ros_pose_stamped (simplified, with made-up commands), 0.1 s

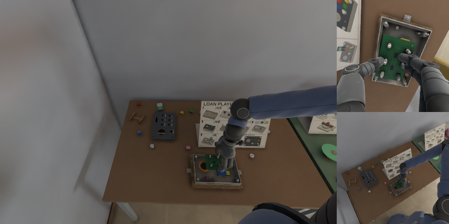R 458 -384 108, -1 1 -100, -100 8 1, 44, tips 0 -34 176, 15 24 176, -15 41 179. Base. Camera 132 -27 923, 66 -15 -74, -23 -97 0
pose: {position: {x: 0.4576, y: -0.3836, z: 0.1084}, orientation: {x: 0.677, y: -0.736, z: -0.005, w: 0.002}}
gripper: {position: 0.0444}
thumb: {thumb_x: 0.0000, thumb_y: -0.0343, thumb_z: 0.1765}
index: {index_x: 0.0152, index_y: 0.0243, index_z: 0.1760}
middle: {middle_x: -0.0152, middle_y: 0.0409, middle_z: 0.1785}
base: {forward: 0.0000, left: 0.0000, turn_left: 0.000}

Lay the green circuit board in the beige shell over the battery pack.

pose: {position: {x: 0.4277, y: -0.4088, z: 0.0911}, orientation: {x: 0.686, y: -0.727, z: -0.010, w: 0.004}}
gripper: {position: 0.0295}
thumb: {thumb_x: 0.0000, thumb_y: -0.0233, thumb_z: 0.1735}
index: {index_x: 0.0152, index_y: 0.0242, index_z: 0.1760}
middle: {middle_x: -0.0152, middle_y: 0.0209, middle_z: 0.1745}
